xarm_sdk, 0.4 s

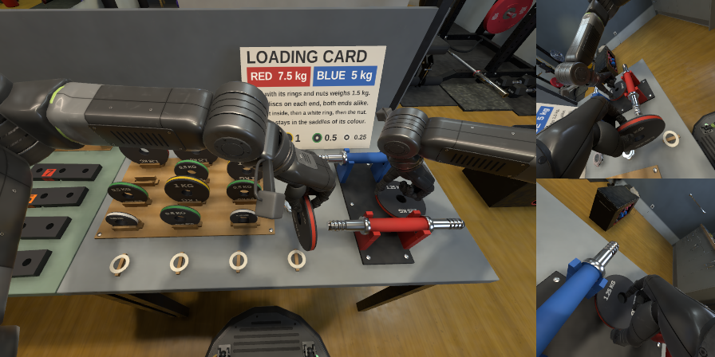R 427 -343 855, -2 11 -99, -1 -99 -11, 43, tips 15 7 124, 15 87 126, 7 43 74, -10 40 66, -21 39 60. L 325 -81 966, 0 0 -100, -16 99 0, 1, tips 15 -36 124, 16 -58 125, 7 -46 63, -10 -43 56, -22 -42 51. Base. Head -2 47. Camera 116 -4 1322, 61 -2 -79, -3 -100 0
right.set_servo_cartesian([426.8, -342.7, 854.8, -173.9, 1.3, -0.2])
right.set_gripper_position(383)
right.move_thumb(14.8, 6.8, 124.4)
right.move_index(15.2, 86.7, 125.8)
right.move_middle(6.5, 43.4, 73.8)
right.move_ring(-9.9, 40.4, 66.1)
right.move_little(-21.4, 38.9, 59.7)
left.set_servo_cartesian([325.0, -81.2, 965.8, 179.9, -0.3, -170.8])
left.set_gripper_position(11)
left.move_thumb(15.5, -35.6, 123.8)
left.move_index(15.8, -58.2, 125.2)
left.move_middle(6.6, -45.5, 63.0)
left.move_ring(-10.0, -43.2, 55.7)
left.move_little(-21.9, -41.8, 50.8)
base.move(0.0, 0.0, 0.0)
head.move(-1.8, 46.9)

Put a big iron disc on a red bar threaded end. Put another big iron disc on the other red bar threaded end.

right.set_servo_cartesian([425.6, -339.5, 824.9, -173.8, 1.6, -0.2])
right.move_thumb(14.8, 7.1, 124.4)
right.move_index(15.1, 86.6, 125.8)
right.move_middle(6.5, 43.1, 73.3)
right.move_ring(-9.9, 40.6, 65.4)
right.move_little(-21.0, 39.1, 59.2)
left.set_servo_cartesian([324.8, -81.3, 969.7, 180.0, -0.3, -170.8])
left.set_gripper_position(0)
left.move_thumb(19.4, -64.1, 110.6)
left.move_index(21.6, -30.1, 111.2)
left.move_middle(6.5, -44.6, 63.4)
left.move_ring(-10.3, -42.6, 55.7)
left.move_little(-21.3, -41.3, 51.2)
